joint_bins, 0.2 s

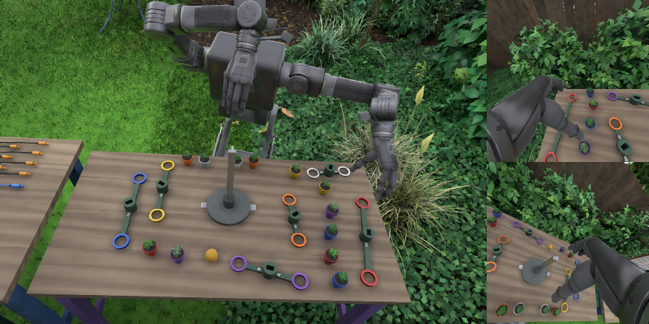R joints 146 5 -85 82 -82 97 -102, 430 79 449, 0 0 -100, 100 0 0, 96, tips 15 -12 123, 21 106 124, 4 106 125, -13 107 122, -28 104 102. L joints 8 90 27 107 74 -74 63, 493 489 292, 30 -27 -91, -77 -64 -7, 96, tips 15 12 123, 21 -106 124, 4 -106 125, -13 -107 122, -28 -104 102. Torso joints 177. Base. Camera 1155 214 998, -66 -11 -74, -24 97 7

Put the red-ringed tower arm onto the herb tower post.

128 128 128 129 128 128 128 255 128 128 128 128 128 128 128 128 128 128 128 128 128 128 128 103 103 132 126 83 144 170 255 128 128 128 128 128 128 128 128 128 128 128 128 128 128 128 129 128 128 128
